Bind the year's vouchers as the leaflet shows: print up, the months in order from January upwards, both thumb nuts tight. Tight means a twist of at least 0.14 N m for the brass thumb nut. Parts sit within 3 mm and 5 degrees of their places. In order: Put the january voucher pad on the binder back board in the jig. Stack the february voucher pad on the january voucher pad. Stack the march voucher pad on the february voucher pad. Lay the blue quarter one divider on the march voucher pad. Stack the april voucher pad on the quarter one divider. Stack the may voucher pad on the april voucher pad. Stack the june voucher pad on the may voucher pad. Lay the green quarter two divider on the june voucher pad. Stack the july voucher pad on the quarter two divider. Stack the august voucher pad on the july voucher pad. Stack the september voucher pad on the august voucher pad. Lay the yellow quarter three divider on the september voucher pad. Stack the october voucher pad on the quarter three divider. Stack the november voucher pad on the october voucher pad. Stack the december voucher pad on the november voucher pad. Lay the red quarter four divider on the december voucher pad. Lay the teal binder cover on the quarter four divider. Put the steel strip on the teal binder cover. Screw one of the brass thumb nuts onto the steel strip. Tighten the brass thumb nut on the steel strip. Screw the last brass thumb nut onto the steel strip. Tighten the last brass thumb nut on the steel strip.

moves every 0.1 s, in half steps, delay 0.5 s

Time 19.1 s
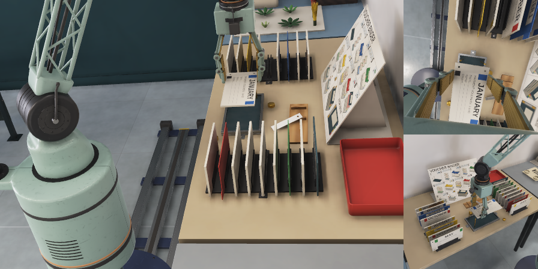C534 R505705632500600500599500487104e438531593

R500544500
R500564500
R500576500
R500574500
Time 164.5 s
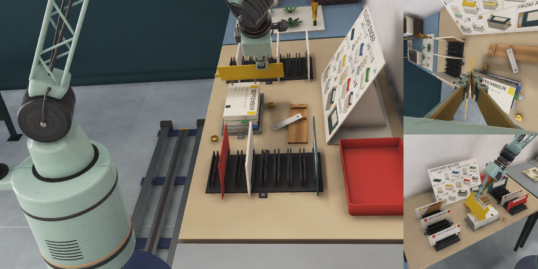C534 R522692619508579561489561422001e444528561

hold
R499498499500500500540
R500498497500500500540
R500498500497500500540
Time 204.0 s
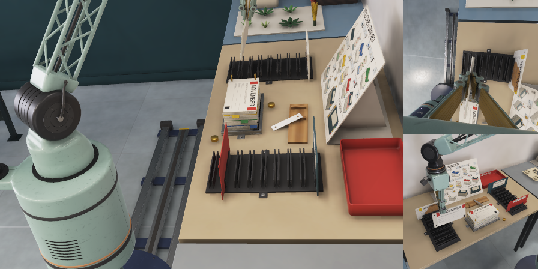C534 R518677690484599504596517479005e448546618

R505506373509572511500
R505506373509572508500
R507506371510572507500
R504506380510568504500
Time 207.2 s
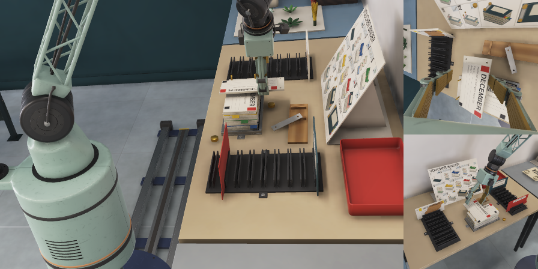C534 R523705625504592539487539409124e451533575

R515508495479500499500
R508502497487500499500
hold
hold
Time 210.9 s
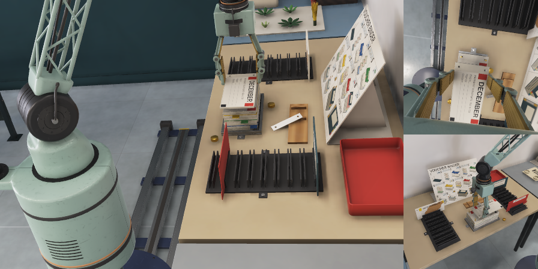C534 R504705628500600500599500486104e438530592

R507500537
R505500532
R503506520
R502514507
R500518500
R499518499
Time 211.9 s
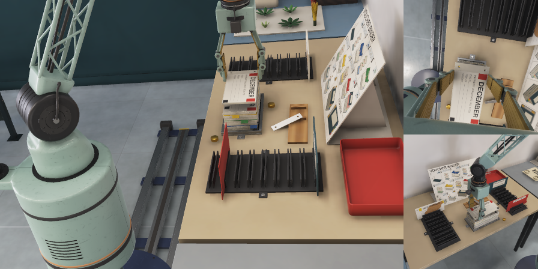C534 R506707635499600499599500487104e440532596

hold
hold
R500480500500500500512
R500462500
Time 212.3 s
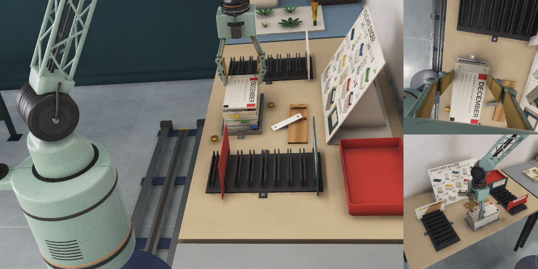C534 R506711635500600500599501487104e443534598

R500464500
hold
hold
hold
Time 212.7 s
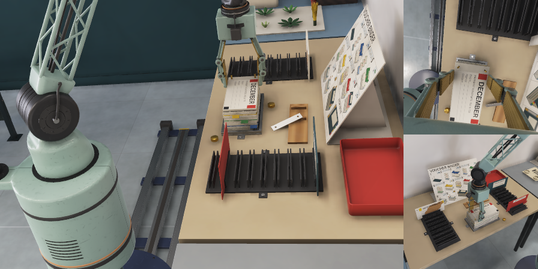C534 R506712635500600500599500487104e443534598

hold
hold
R494496478500500500460
R486490451500500500460
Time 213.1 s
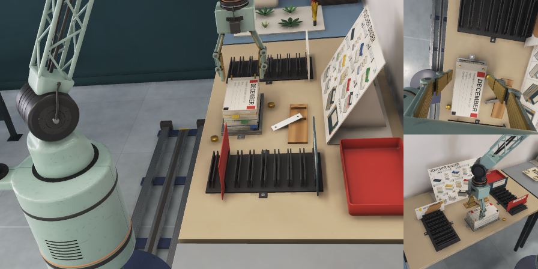C534 R506706635500600500599500487116e439532596

R478482416500500500460
R473480395500500500460
R467478378500502500460
R467476375499502501460
R466478373497502503462
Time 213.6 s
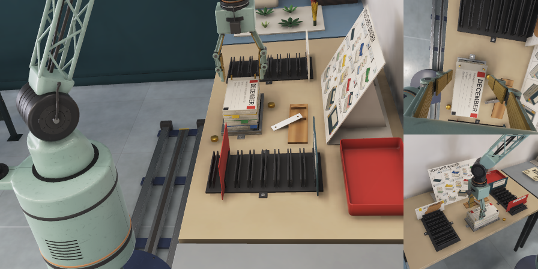C534 R505707634500600500599500487115e439532595

R466480373
R466486373
R467492375
R470506380493500502500
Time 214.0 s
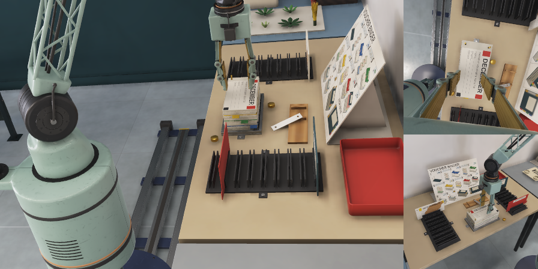C534 R500703614501600501599499487061e433526583

R475518390
R479534400
R484542410
R488540428
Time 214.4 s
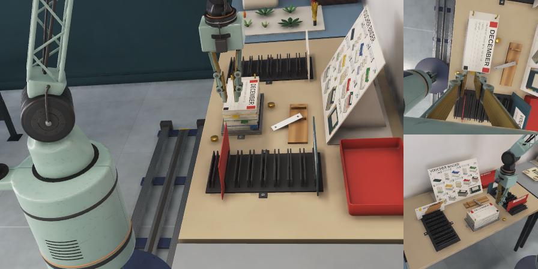C534 R494699588501600503599500486024e424520568

R492532448
R496516472
hold
R499500499
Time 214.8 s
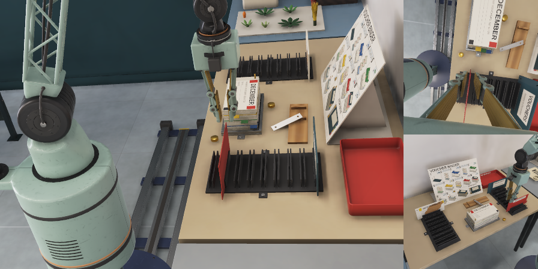C534 R488702566500600503599500486024e423519558

hold
hold
hold
R503500500
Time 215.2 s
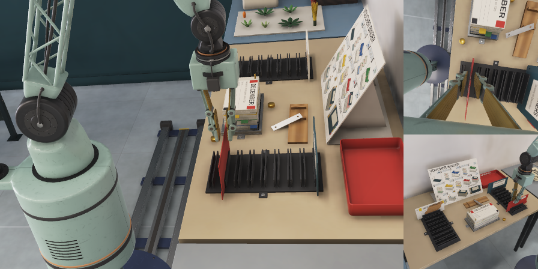C534 R487708554500600502599500486024e428521553

hold
hold
hold
R500500500500500500476
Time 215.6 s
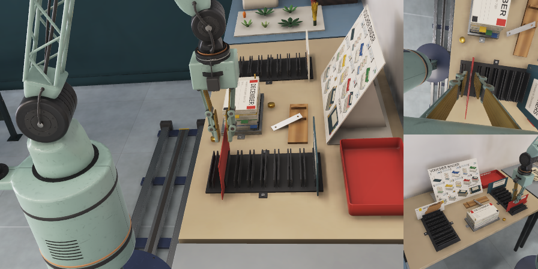C534 R486708554500600500599500486023e428521554

hold
hold
hold
hold
hold
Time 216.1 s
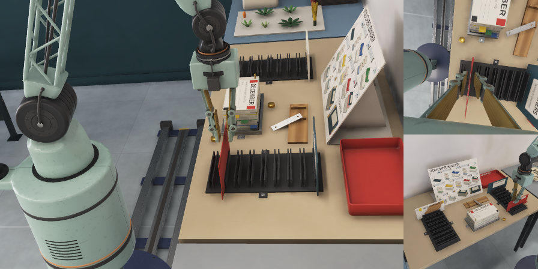C534 R487708554500600500599500486024e429521554

R501488501
R500466503
R503438514
R512416528500500503500
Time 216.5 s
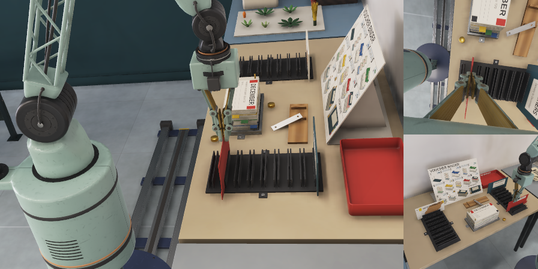C534 R487708554500600500599500486001e429521554

R529404539502500510500
R552402538503500520500
R562414537505502524500
R557432535506506522500
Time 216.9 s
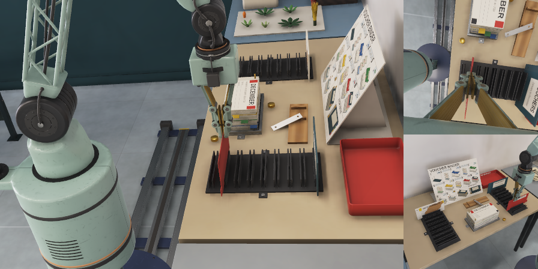C534 R487704554500600500599500486001e426520554

R545460540506520517500
R537484551506538514500
R533502564507554513500
R533510576509566514500
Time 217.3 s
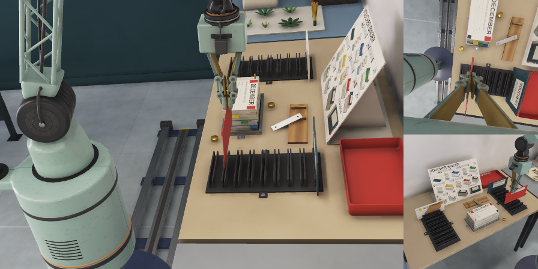C534 R494684562493600500599507486001e415516556

R533510581512572511500
R536510584514574511500
R535508583516574510500
R537510583519574507500
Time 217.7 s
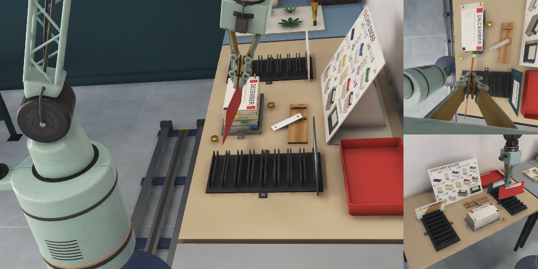C534 R503677571481598505593519468001e425520558

R535508583518574504500
R536508581518574501500
R537508580518572501500
R536508576518570498500
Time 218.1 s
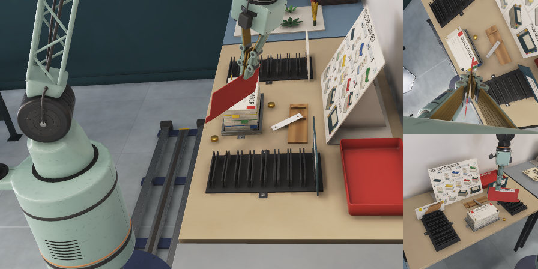C534 R510678587479596520564529429001e434524560

R528516566524556498500
R517530552531538496500
R512542536535520495500
R508546524532510495500
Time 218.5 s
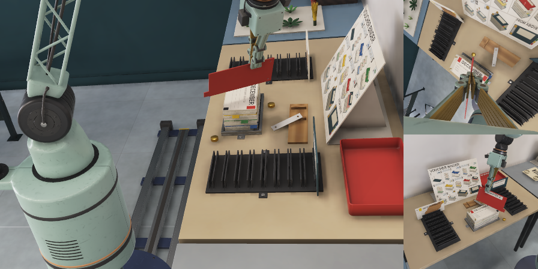C534 R517680604490592538520539410001e437525562

R505544515523504497500
R502540513513502498500
R500530508
R500516503
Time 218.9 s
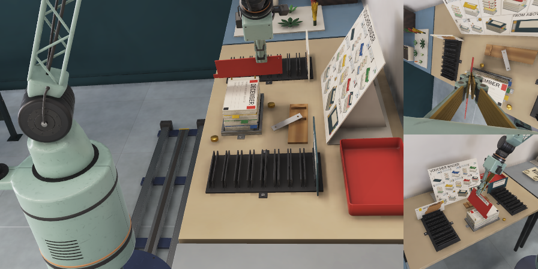C534 R522684617506585553490553416001e437525563

hold
hold
R500500500
R500500500500500500540
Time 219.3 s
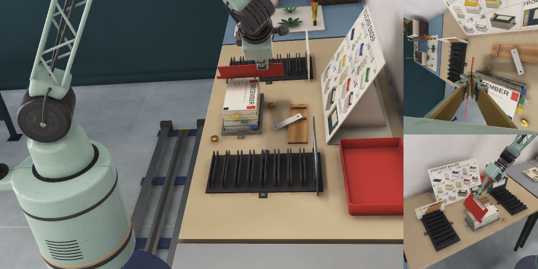C534 R523693621509576564489565424001e448530561

R500498497500500500540
R500498497500500500540
R500498500497500500540
R502504504493500502540
R500512506486500503540
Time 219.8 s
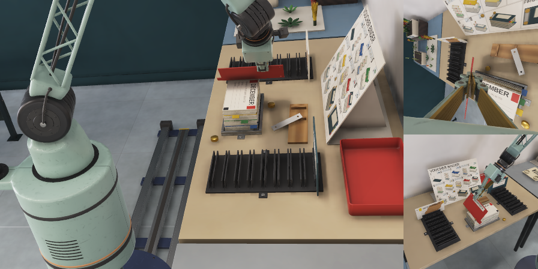C534 R523694621509576564489564424001e449531561

R502522510480500503540
R500530514472500504540
R502538516466500504540
R502544521462500505528
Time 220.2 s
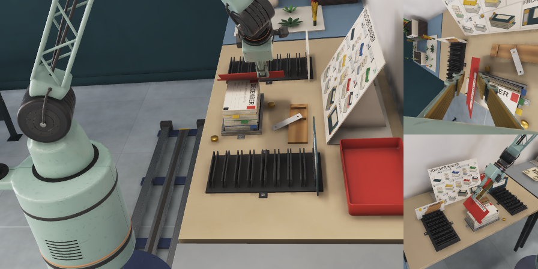C534 R523694621509577563489564424048e449531561

R506546522462500505500
R507538515463498504500
R511528505463498504500
R513520498465498502500
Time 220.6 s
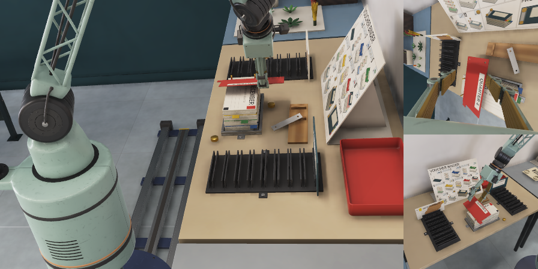C534 R523699623507586551488551415105e448531566

R520522497462498502500
R522518494465498502500
R520512494473498502500
R511506494484500499500
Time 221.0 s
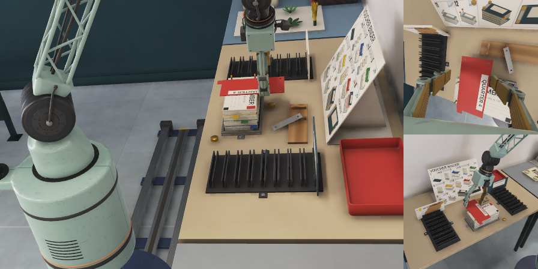C534 R524707626503596528487528405126e450534579

R503502497493500499500
hold
hold
hold
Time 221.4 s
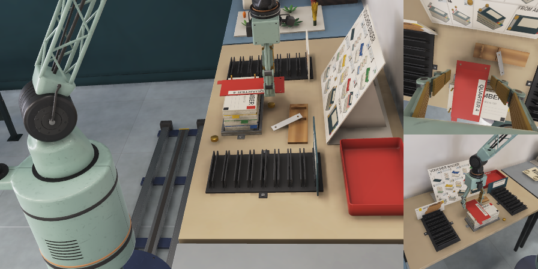C534 R528711626500600505488505401126e454538589

hold
R500500500500500500466
hold
hold
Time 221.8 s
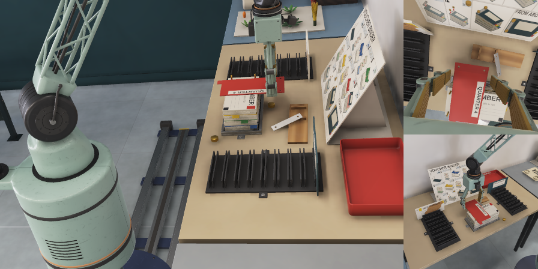C534 R529711625500600500488500401126e456540592

hold
hold
hold
hold
R500492497500496500500
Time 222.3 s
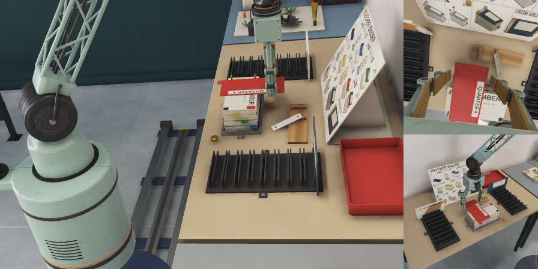C534 R529711625500600500488500401119e455540592

R498478493500490500500
R493468487500474500500
R484466482500456500500
R474476486500440500500
R463488501499430501500
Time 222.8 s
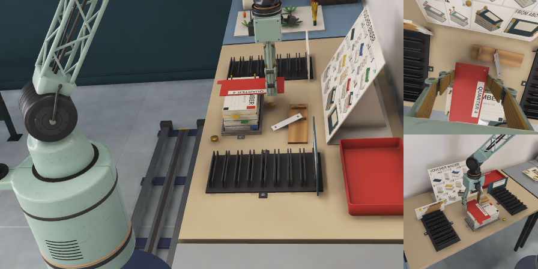C534 R529711625500600500488500401104e455540592

R458500512499424501500
R452502515499422501500
R452502515499424501500
R452502515500424503500
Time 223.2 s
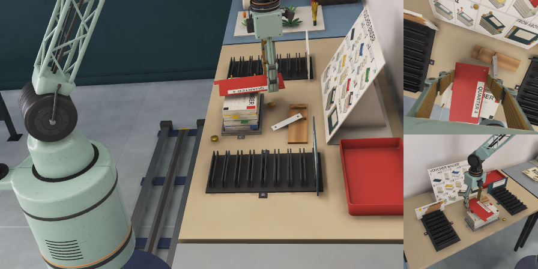C534 R527706623500600500507500400104e451537589

R455502515500426503500
R455502515500428503500
R462500514501440501500
R472502509501454501500
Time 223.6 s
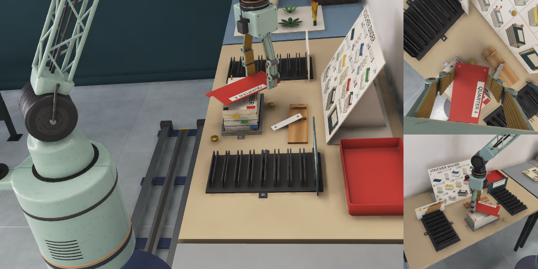C534 R519705624501600500557500418104e446534590

R482502505500468503500
R490500504500480503500
R494498503500488503500
hold
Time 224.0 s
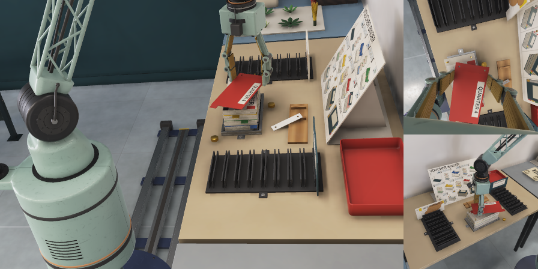C534 R510705627501600500591499459104e441531591

hold
hold
hold
R500500500
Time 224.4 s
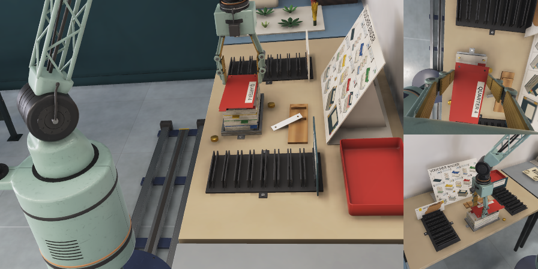C534 R505705629500600500599500484104e439530592

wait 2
R503500514499498499500
R504500528
R505500535499496499500
R504502531
R502510518
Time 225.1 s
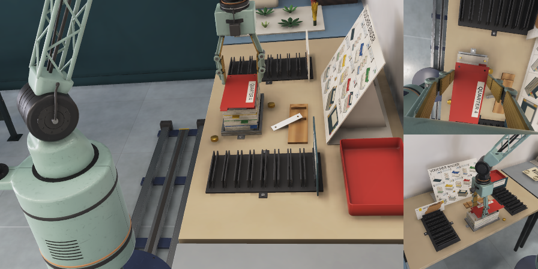C534 R505705629499600500599501486104e439530592

R500518506
R500524500503500500500
R500524500
R500516500
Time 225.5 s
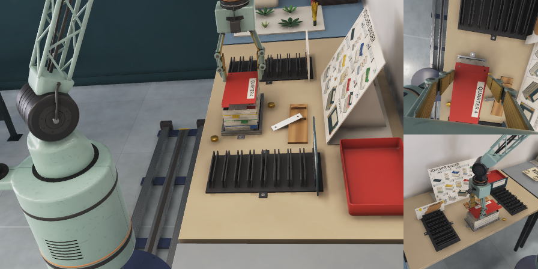C534 R506705634500600499599500488104e439531595

hold
hold
hold
R500480500500500500512
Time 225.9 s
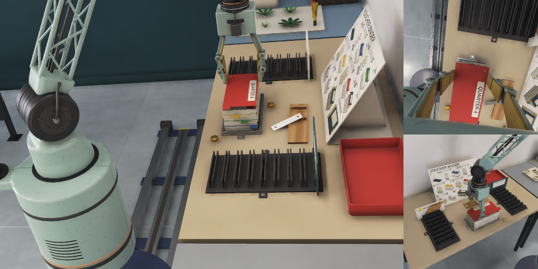C534 R506709635500600500599500488104e441533597

R500462500
R500464500
hold
hold
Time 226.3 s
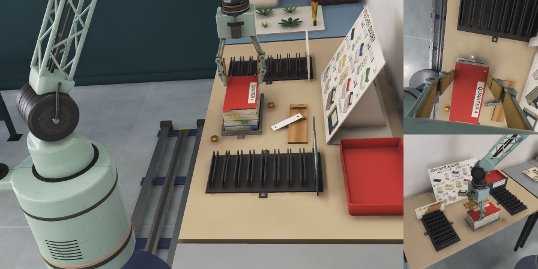C534 R506711635500600500599500488104e442534597

hold
hold
hold
R512496478500500500460
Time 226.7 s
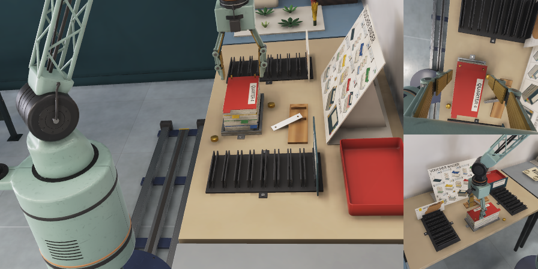C534 R506705635500600500599500488116e439531595

R529494453500500500460
R548490418500502500460
R560488400500502500460
R567484387500502500460
R569484384499502499460
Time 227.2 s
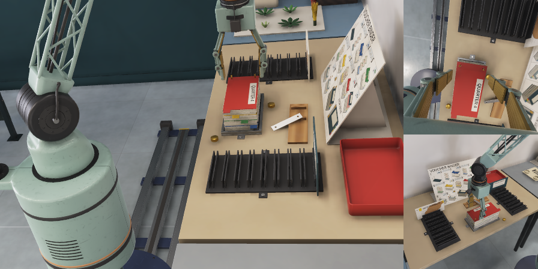C534 R506705635500600500599500488116e439532595

R569486381496502499464
R572486381
R572486384
R574486385
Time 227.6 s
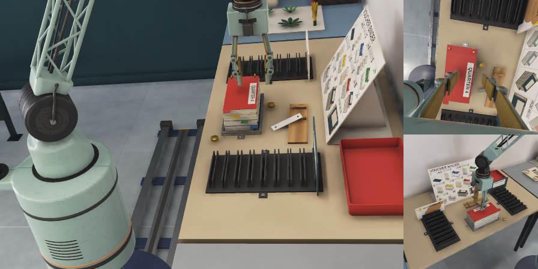C534 R516703618500600501599500487067e442531587

R577486388
R575488386
R562500388
R547516387
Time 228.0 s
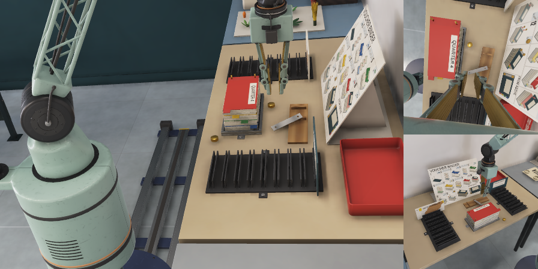C534 R531700594499600502599501487024e448532575

R524532393
R505542405
R494540425
R493532444
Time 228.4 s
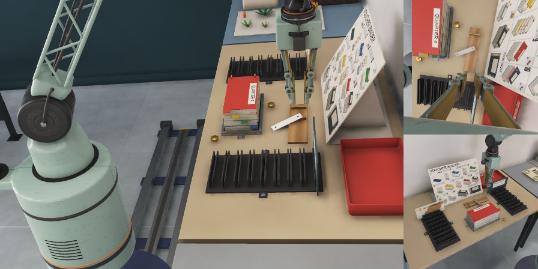C534 R546697571499600502599501487024e456535563

R495520470
R498508490
hold
hold
